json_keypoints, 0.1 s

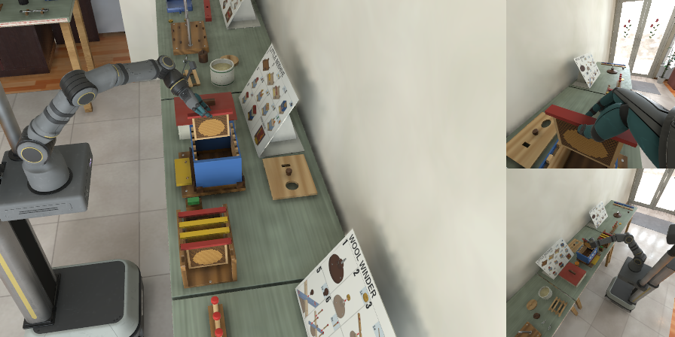R 623 75 306, 68 -1 -73, 0 -100 1, 7, tips 13 26 105, 13 54 105, 5 37 55. Base. Camera 552 -1316 1350, 12 72 -69, 99 -16 0
{"arm": {"points": [541.4, 76.2, 394.0, 623.1, 88.8, 305.9, 622.9, 62.0, 306.0], "thumb": [12.7, 26.0, 104.6], "index": [12.8, 54.1, 105.4], "middle": [5.4, 36.7, 54.8]}, "base": [0.0, 0.0, 0.000]}

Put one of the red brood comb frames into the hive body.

{"arm": {"points": [546.7, 118.5, 385.5, 628.6, 127.8, 297.8, 628.6, 107.8, 297.9], "thumb": [13.7, 34.4, 102.6], "index": [13.9, 45.9, 103.3], "middle": [5.3, 36.7, 54.7]}}
